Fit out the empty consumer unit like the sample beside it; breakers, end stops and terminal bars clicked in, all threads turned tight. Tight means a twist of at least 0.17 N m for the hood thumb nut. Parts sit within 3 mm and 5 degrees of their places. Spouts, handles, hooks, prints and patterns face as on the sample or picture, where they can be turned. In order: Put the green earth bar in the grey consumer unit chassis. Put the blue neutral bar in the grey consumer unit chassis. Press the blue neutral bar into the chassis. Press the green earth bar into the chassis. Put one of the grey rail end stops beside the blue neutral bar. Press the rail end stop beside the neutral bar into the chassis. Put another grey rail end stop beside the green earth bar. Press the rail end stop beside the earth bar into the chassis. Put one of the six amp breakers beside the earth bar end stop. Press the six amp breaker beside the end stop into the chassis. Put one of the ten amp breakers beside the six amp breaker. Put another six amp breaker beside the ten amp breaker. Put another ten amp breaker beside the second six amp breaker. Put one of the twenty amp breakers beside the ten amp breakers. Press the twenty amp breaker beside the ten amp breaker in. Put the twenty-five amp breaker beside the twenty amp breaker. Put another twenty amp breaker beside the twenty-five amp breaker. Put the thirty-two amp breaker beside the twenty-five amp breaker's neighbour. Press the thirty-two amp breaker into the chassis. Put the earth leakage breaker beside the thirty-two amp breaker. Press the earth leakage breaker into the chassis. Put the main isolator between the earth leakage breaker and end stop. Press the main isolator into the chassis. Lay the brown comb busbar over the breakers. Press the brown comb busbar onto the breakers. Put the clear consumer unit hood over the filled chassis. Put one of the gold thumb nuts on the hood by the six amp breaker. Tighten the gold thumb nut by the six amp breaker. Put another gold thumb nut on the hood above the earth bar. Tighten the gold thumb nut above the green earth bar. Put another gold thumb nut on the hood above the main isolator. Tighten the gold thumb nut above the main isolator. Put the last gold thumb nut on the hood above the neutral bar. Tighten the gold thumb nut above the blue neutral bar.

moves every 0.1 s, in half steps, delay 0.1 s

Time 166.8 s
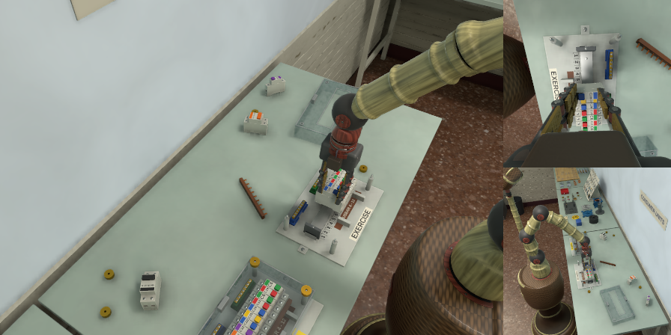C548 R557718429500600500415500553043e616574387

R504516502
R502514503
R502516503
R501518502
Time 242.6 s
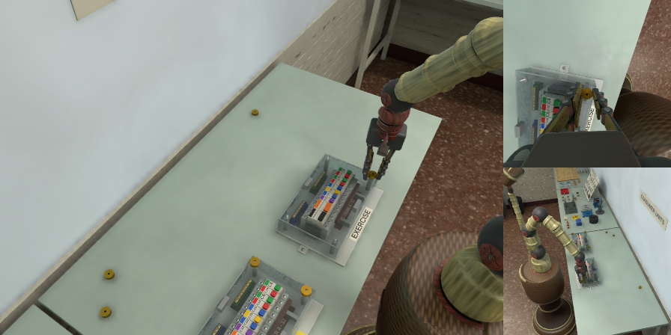C548 R591723450501600500591499459023e618576386

R501498497501612502500
R501498497501612502500
R502498499501612502500
R502498499502612503507
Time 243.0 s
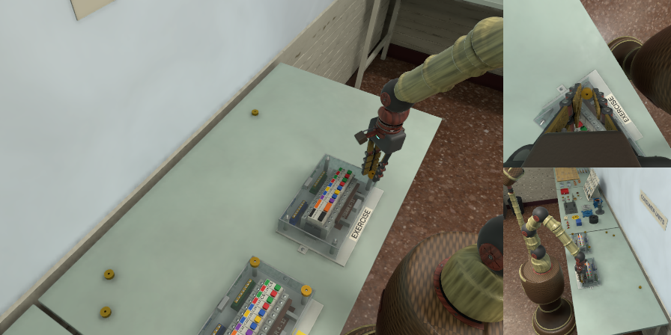C548 R590723450501600499531499405023e618576387

R502498499501612502500
R502498499501612502500
R502498499500612500500
R502498499500604500500
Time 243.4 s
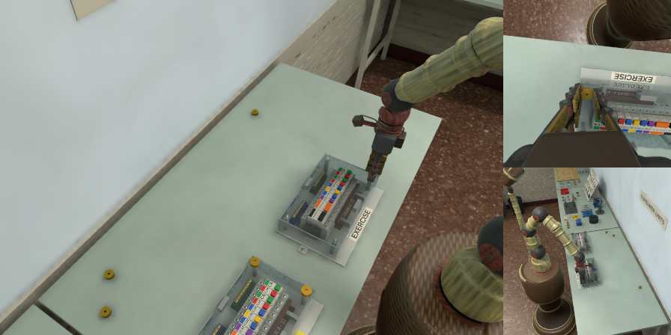C548 R590723450500600500450500413023e618576386

R502498499500564500500
R502498499500524500500
hold
hold
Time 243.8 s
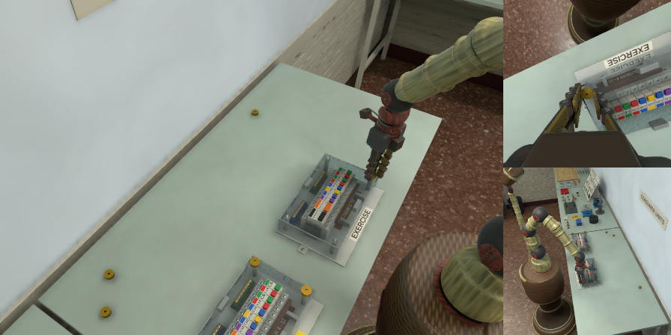C548 R590723450500600500420500440023e618576387

R502498499500496500510
R502498499500494500500
R502498499500494500500
R502498499500488500500
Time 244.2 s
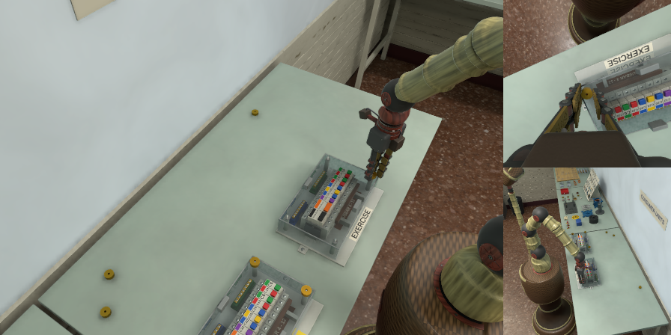C548 R590723450500600499422500438023e618576387

R502498499502450499500
R501496497502412499500
R501496495500394500500
R502496496500390500500
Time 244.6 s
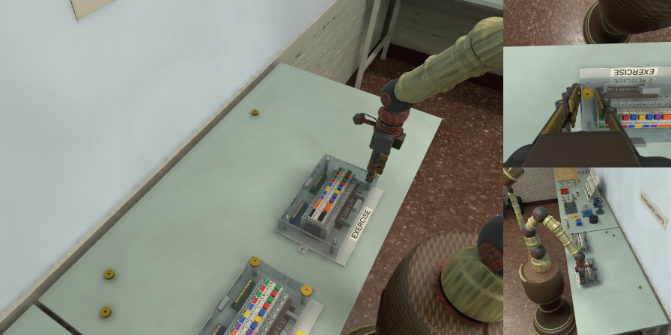C548 R590723450500600500457500410033e618576386

R502498499500388500500
R502498499500388500500
R501496497500390500500
R501496497502390499500
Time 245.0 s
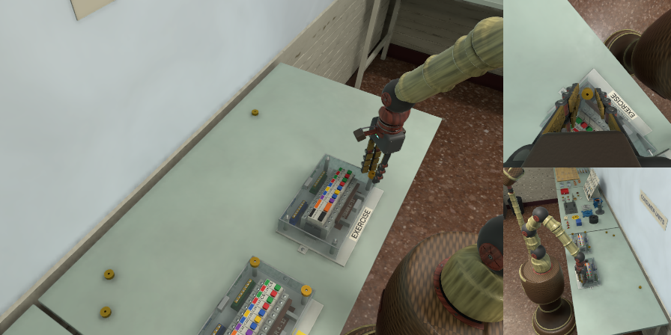C548 R591723450500600500537500407033e618576387

R501496497502388499500
R502498496500388500500
R501498497500390500500
R502498499502390499500
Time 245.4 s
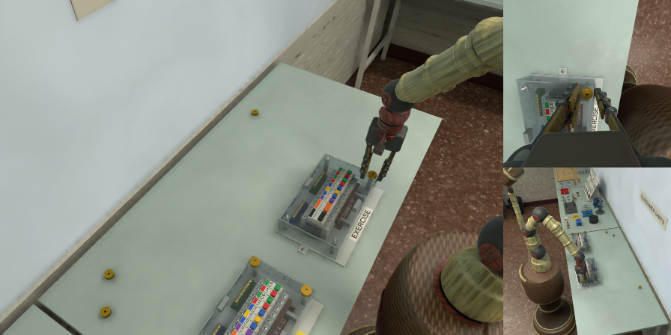C548 R590723450500600500594500465033e618576386

R501496497502388499500
R501496497501388497500
R501496497499390498500
R501498497500390500500
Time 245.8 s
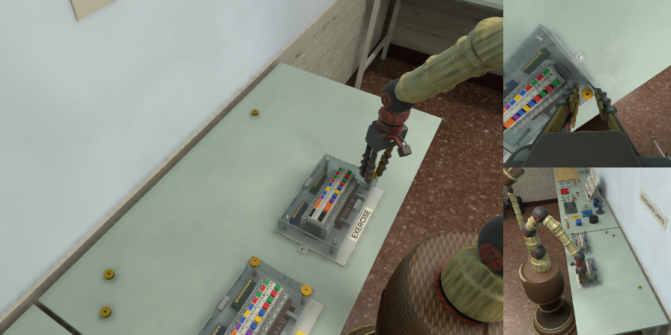C548 R590723450500600500589500545033e618576386

R502498499500388500500
R503496498502388499500
R501496497502390499500
R501496497502390499500
